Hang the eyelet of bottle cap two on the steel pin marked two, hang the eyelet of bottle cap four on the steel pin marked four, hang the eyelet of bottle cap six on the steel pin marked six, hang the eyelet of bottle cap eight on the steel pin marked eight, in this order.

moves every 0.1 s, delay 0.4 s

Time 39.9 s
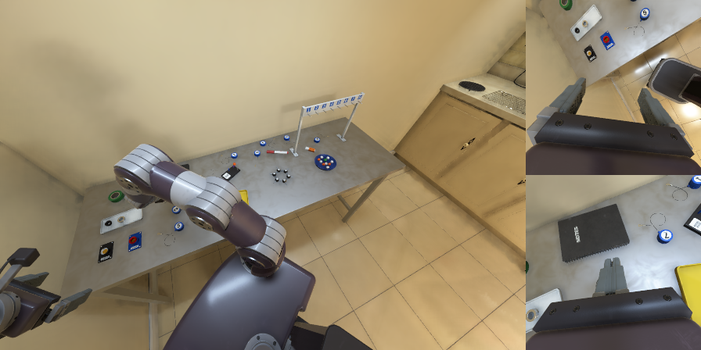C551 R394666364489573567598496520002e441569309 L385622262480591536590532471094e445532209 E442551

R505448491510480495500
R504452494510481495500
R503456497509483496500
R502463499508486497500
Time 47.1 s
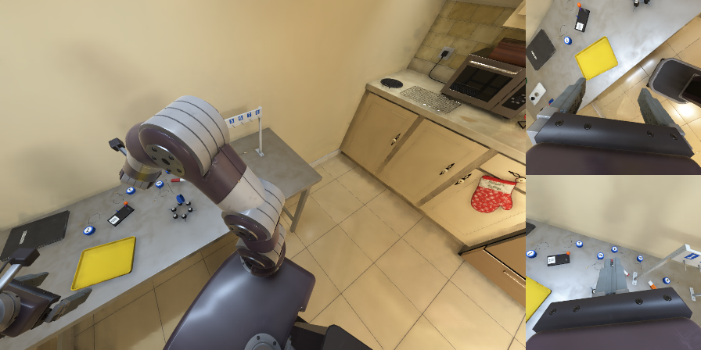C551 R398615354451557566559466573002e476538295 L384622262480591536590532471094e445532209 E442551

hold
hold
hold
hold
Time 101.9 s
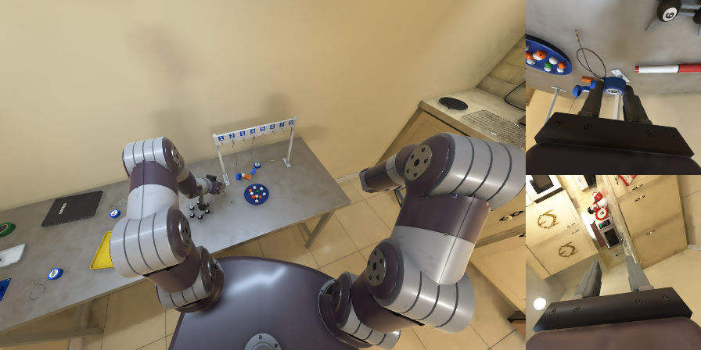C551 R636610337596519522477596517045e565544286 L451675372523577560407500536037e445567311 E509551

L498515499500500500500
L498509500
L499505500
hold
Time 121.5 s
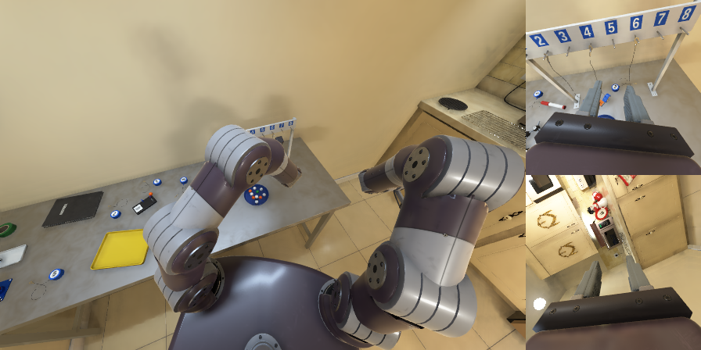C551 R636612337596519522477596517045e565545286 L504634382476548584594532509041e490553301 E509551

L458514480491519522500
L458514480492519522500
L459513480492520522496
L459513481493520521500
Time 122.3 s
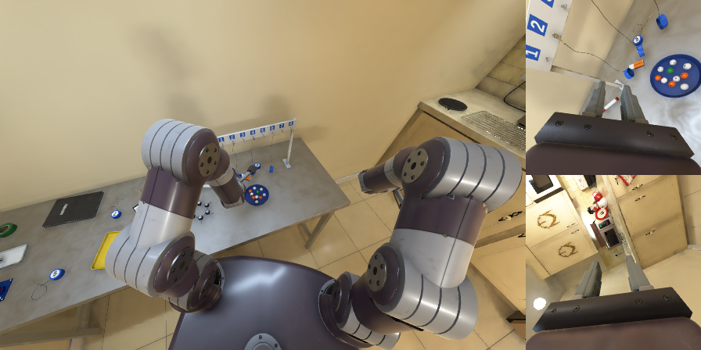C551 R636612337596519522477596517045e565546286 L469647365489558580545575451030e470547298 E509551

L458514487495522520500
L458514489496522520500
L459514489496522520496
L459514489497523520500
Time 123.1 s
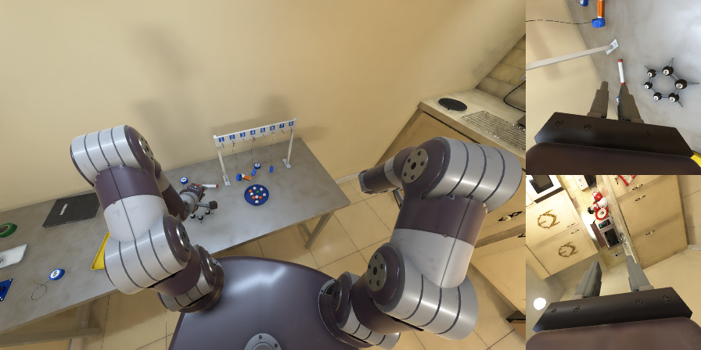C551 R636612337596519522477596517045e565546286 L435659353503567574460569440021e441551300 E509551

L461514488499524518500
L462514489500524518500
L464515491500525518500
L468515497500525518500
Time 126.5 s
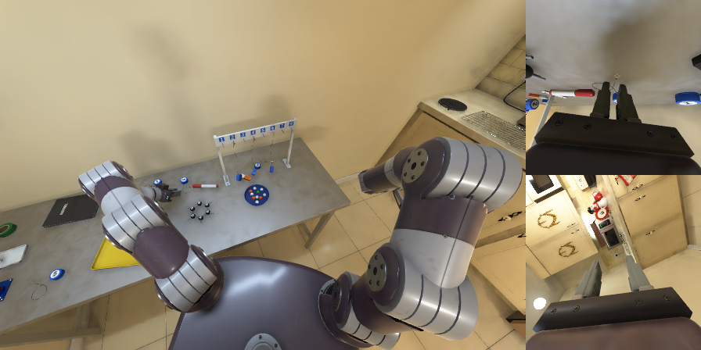C551 R636612337596519522477596517045e566546285 L392691374527577558409500542016e404588314 E509551

L501502499
L501502499
L501499499
hold
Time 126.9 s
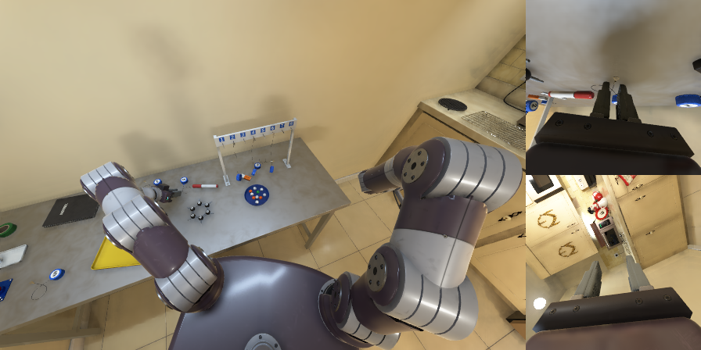C551 R636612337596519522477596517045e566546285 L392693374527577558409500542016e404590315 E509551

hold
hold
hold
hold
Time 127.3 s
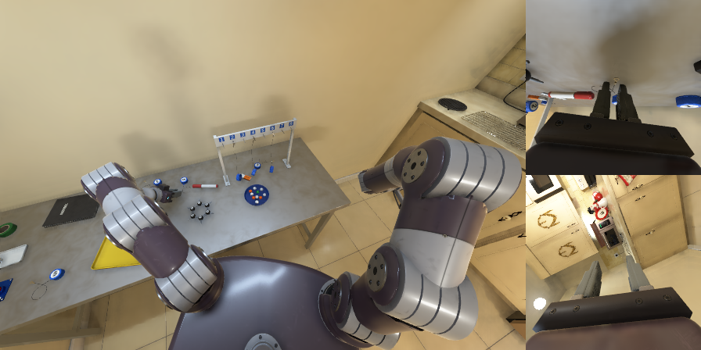C551 R636612337596519522477596517045e565546286 L392693374527577558409500542016e404590315 E509551

L500499499500500500484
hold
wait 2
L501497499
L501493499
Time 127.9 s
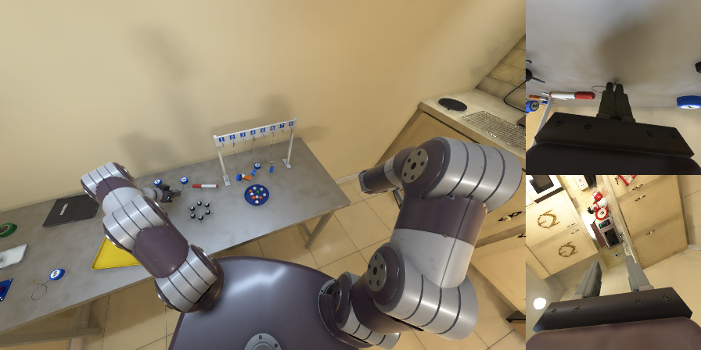C551 R636612337596519522477596517045e565546286 L392693374527577558409500542002e404590315 E509551

L501488500
L501481501
L501473503
L502466504500499499500
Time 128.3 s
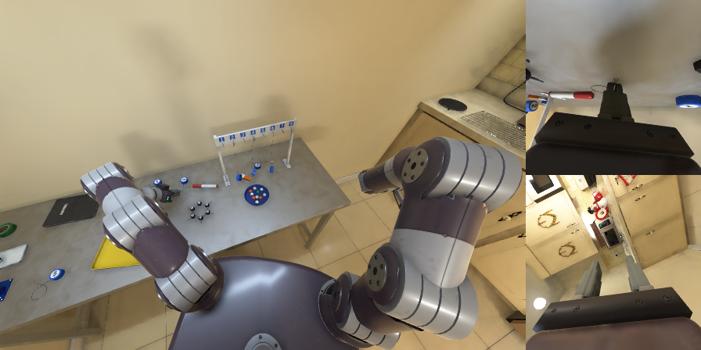C551 R636612337596519522477596517045e566546285 L392692374527577558409500542002e404590315 E509551

L502459507500497498500
L503453509499495497500
L503450510499493495500
L503449511499492494500
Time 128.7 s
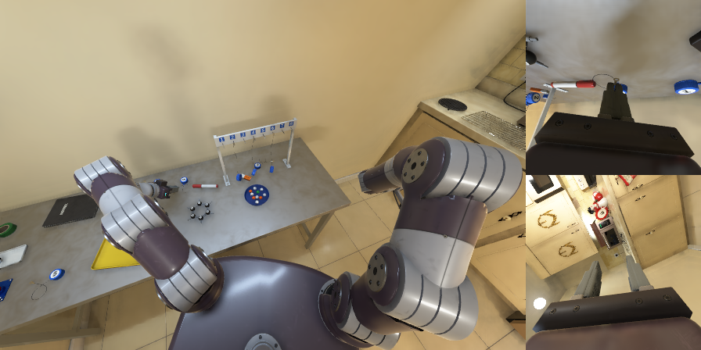C551 R636612337596519522477596517045e566546285 L392684375527577558409500541002e406584314 E509551

L502449512499491494500
L502449513498489493500
L502449512498488493500
L502449511498488493500
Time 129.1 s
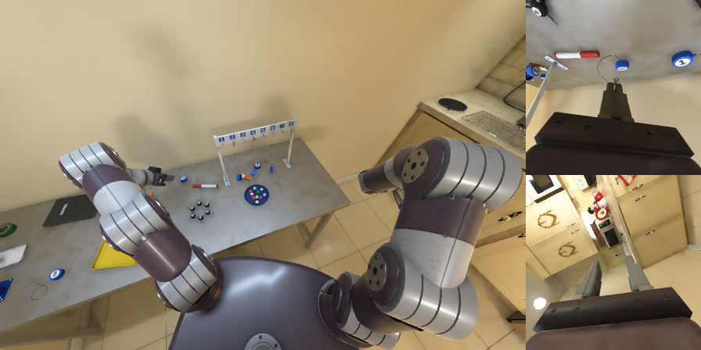C551 R636612337596519522477596517045e565546285 L393664379525576560406505533002e411571312 E509551

L503450509499489492500
L504454504499489492500
L505460497499488492500
L507466489499488493500
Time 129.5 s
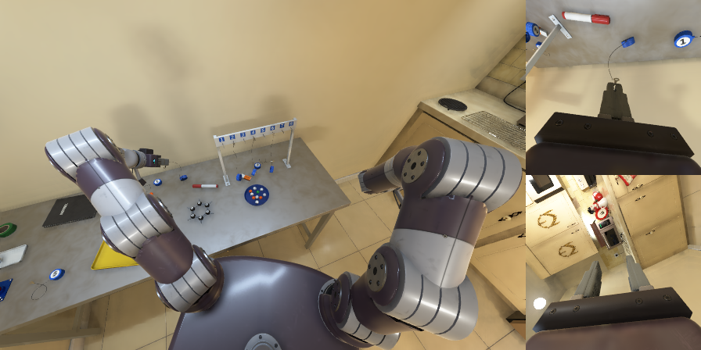C551 R636612337596519522477596517045e565546285 L393643385522576561402515516002e418559309 E509551

L510473479499489493500
L512480470499489492500
L514486462499488492500
L515491455498489492500
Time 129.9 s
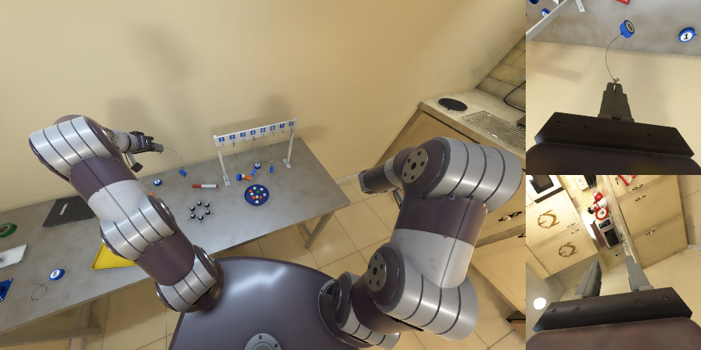C551 R636612337596519522477596517045e566546285 L395625386519575564403526499002e424551304 E509551

L516495452498489492500
L517496451499489492500
L517497453499490492500
L515497456498491493500
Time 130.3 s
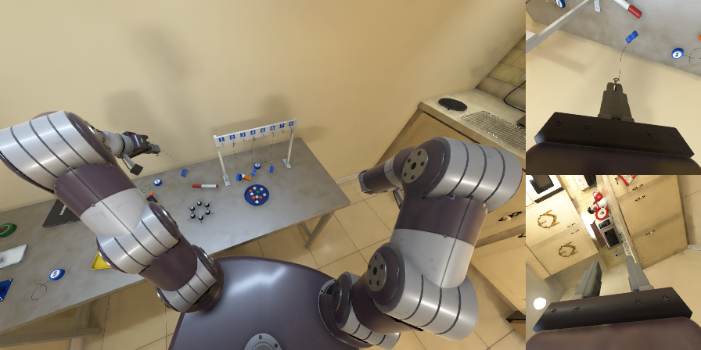C551 R636612337596519522477596517045e565546286 L400617373516573566409536482002e432542293 E509551

L512498463498492494500
L510499470499494495500
L507499478499496496500
L505500485499497497500
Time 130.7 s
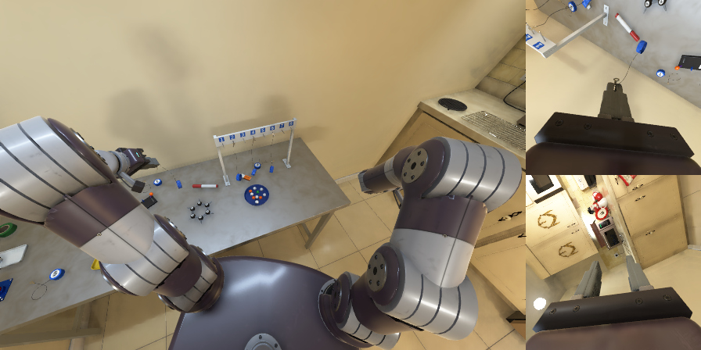C551 R636612337596519522477596517045e565546286 L406615353513572568417546467002e442535279 E509551

L503500491
L501500495
L500499498500500500500
hold
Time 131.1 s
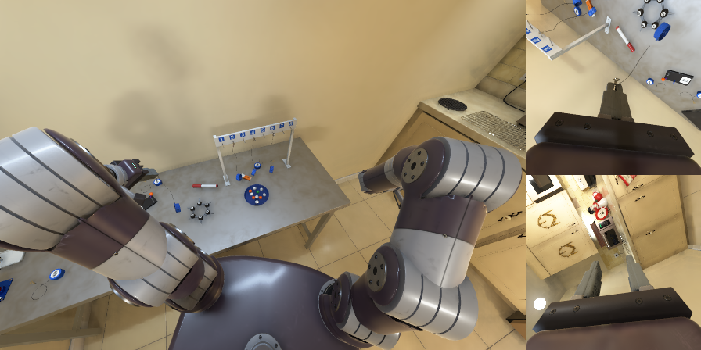C551 R636612337596519522477596517045e565546286 L410614342512572568424550459002e450533272 E509551

hold
hold
hold
L501500499
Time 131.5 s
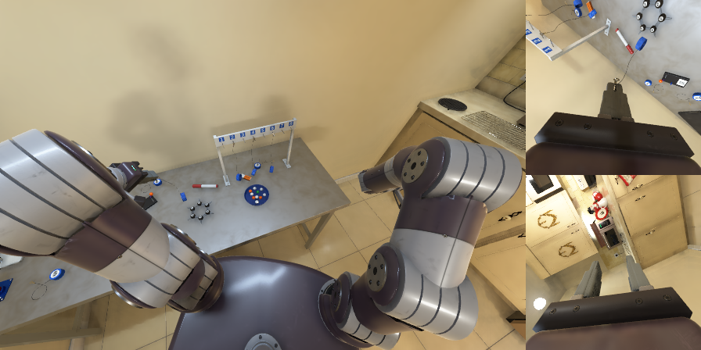C551 R636612337596519522477596517045e565546286 L410615340511572568425551458002e451533271 E509551

hold
hold
hold
hold
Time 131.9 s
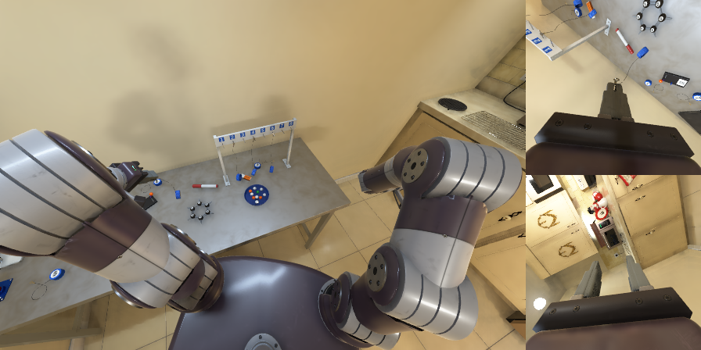C551 R636612337596519522477596517045e565546286 L410615340511572568425551459002e452533271 E509551

hold
L503499501500498500500
L506499502501497500500
L511499504502495499500
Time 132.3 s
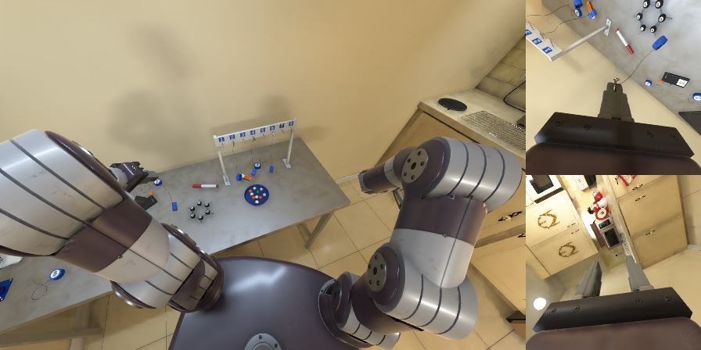C551 R636612337596519522477596517045e565546286 L411615340511572568425551459002e452533271 E509551

L515500505503494497500
L520499508504492495500
L524499511504490494500
L530500513505489492500
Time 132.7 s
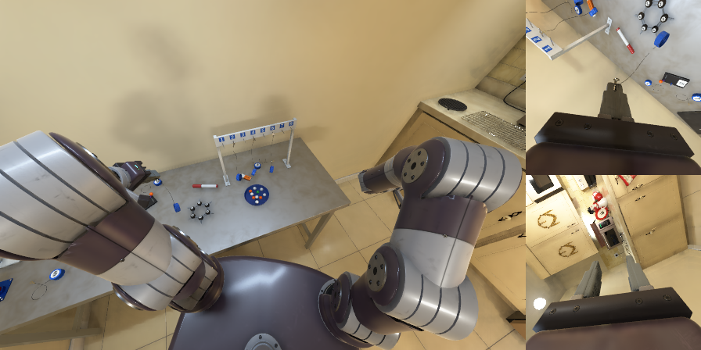C551 R636612337596519522477596517045e565546286 L412615341509572569426551457002e453532270 E509551

L535500515506488490500
L540500517506487487500
L544501519506486485500
L547501520506486482500
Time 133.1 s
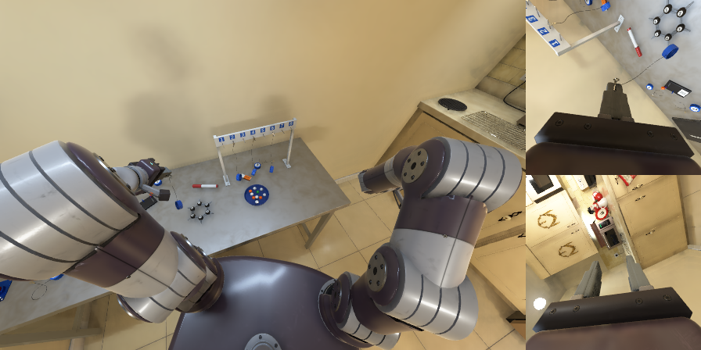C551 R636612337596519522477596517045e565546286 L421615345504568573436558450002e458532267 E509551

L548501520505487481500
L549503520505487479500
L550504521504488478500e494501519
L550504522503488477500e498500527
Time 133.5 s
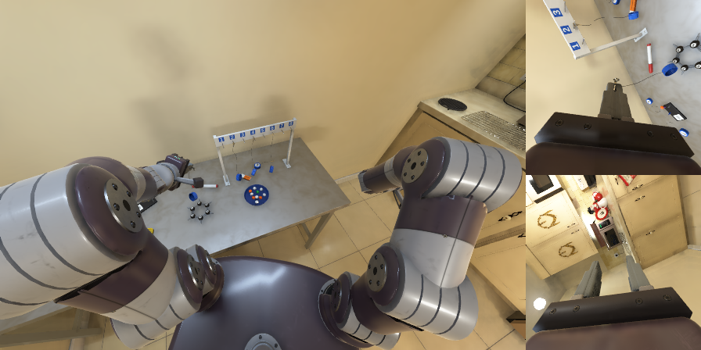C551 R636612337596519522477596517045e565546286 L438616353501561579460572444002e461533262 E509551

L551504523503487477500e504501531
L551504522502486477500e510503532
L551504521502486477500e516504532
L551504520502485477500e521506532
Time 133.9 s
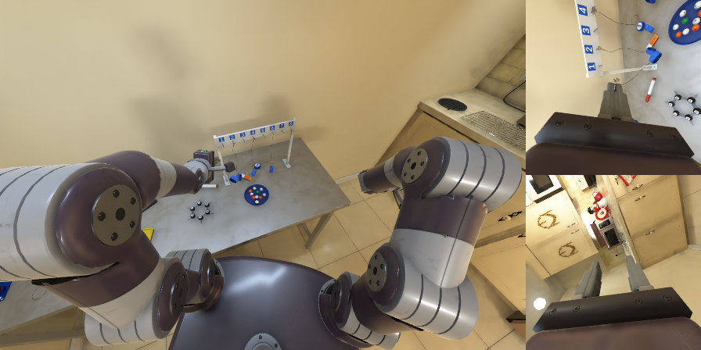C551 R636612337596519522477596517045e565546286 L459617362502557582495582444002e459534265 E509551

L550504520501484477500e525508530
L548504520501483477500
L547503520502482478500
L546503519502481478500
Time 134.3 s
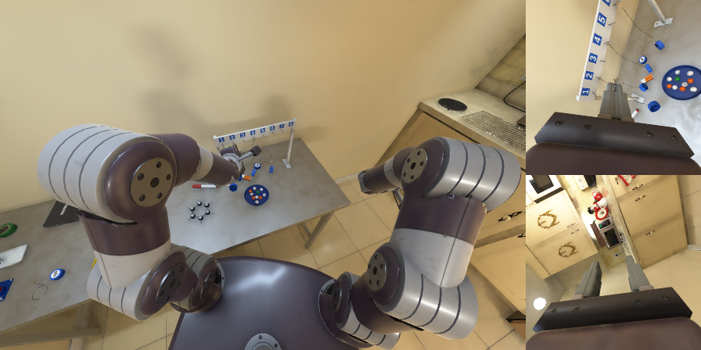C551 R636612337596519522477596517045e565546286 L480620371502554584533579449002e462535278 E509551

L545504518502480479500
L543504518503479479500
L541504517504479480500
L539504518504480481500
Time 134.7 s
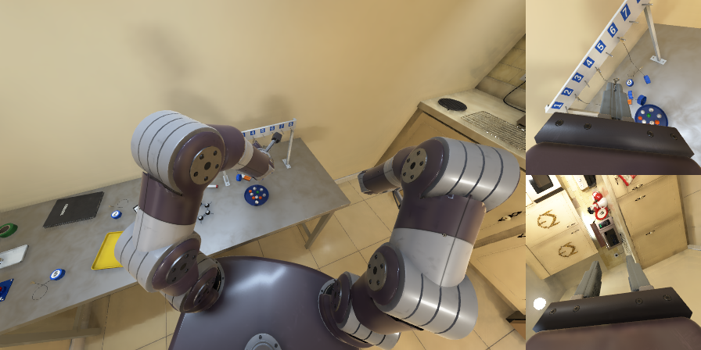C551 R636613337596519522477596517045e565546286 L500623380496553584569563463002e474540291 E509551

L537504519504480481500
L532505520505482483500
L527506522505484485500
L521506522505486486500
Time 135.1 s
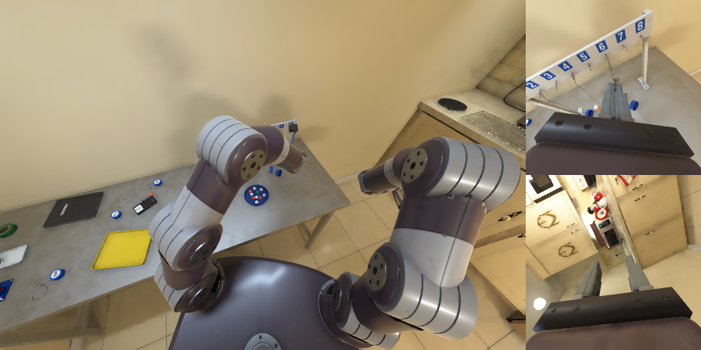C551 R636613337596519522477596517045e565546286 L518625387486553584591540490002e489548299 E509551

L517506520505487488500
L513505518505490491500
L510505516505492493500
L506504515504495494500
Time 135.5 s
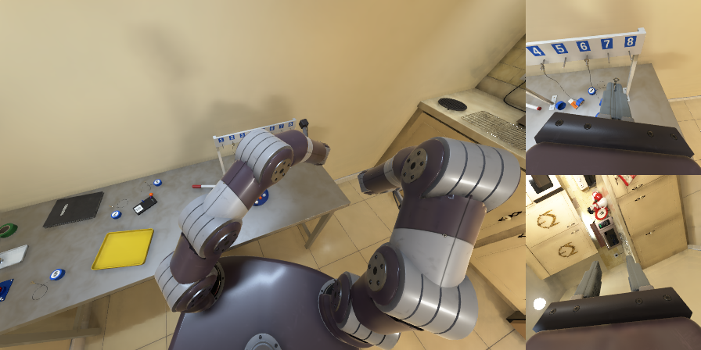C551 R636613337596519522477596517045e565546286 L531628396476553581597517517002e501559307 E509551

L502504514503497496500
L499503511502498498500
L498502507502498499500
L498500503
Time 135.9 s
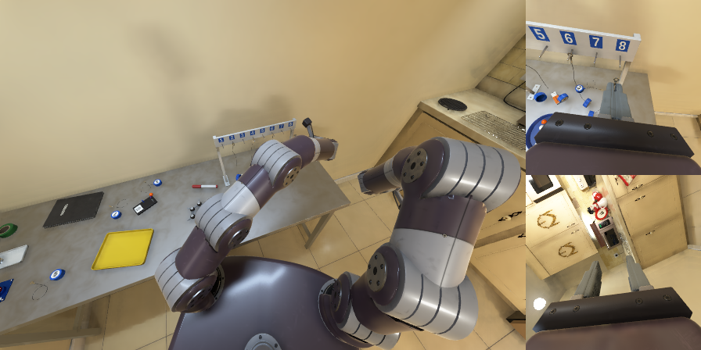C551 R636613336596519522477596517045e565546286 L537631404471552581595504531002e508571313 E509551

L498499500
hold
hold
hold
